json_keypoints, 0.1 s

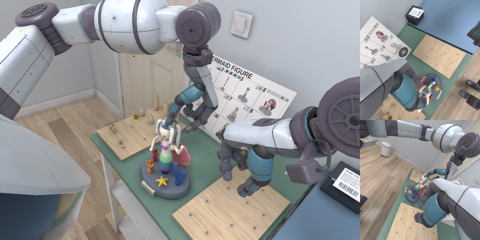R 518 -58 272, 0 -2 -100, 19 98 -2, 8, tips 21 38 153, 23 78 155, 9 54 92. L 582 165 238, -51 22 -83, -76 34 56, 26, tips 20 -26 153, 22 -91 155, 9 -54 93. Camera 239 -167 609, 57 56 -60, 74 -67 8
{"right": {"points": [517.9, -56.1, 392.2, 515.0, -71.9, 272.5, 520.3, -44.9, 272.0], "thumb": [21.3, 38.4, 153.0], "index": [23.3, 78.4, 155.1], "middle": [8.9, 54.3, 92.4]}, "left": {"points": [643.4, 138.2, 337.3, 564.4, 172.7, 250.6, 599.1, 157.2, 225.0], "thumb": [20.3, -26.4, 153.3], "index": [21.9, -91.1, 154.5], "middle": [8.7, -54.2, 92.9]}}

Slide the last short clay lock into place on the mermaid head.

{"right": {"points": [517.8, -56.2, 391.9, 514.9, -72.0, 272.2, 520.2, -44.9, 271.6], "thumb": [21.3, 38.3, 153.0], "index": [23.2, 78.5, 155.1], "middle": [8.9, 54.3, 92.5]}, "left": {"points": [642.3, 136.9, 335.0, 562.8, 171.6, 248.8, 598.6, 155.6, 222.3], "thumb": [20.9, -24.8, 153.4], "index": [21.8, -91.2, 154.5], "middle": [8.7, -54.7, 92.7]}}
